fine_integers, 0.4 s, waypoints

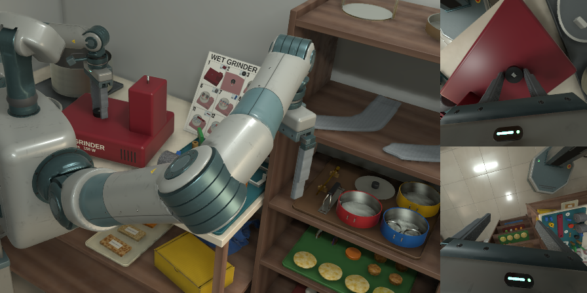R 401 -450 386, 0 0 -100, 0 100 0, 128. L 429 425 110, 0 0 -100, 5 100 0, 57. Base. Camera -260 -1080 1012, 54 66 -53, 80 -60 7
40079,-45003,38595,-12,-31394,-6,12800,42860,42541,10982,802,31382,-13,5659,0,0,0

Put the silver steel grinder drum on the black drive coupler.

40014,-45044,38584,-11,-31407,-14,12800,43447,44703,16076,743,31407,-29,5659,-6,63,2
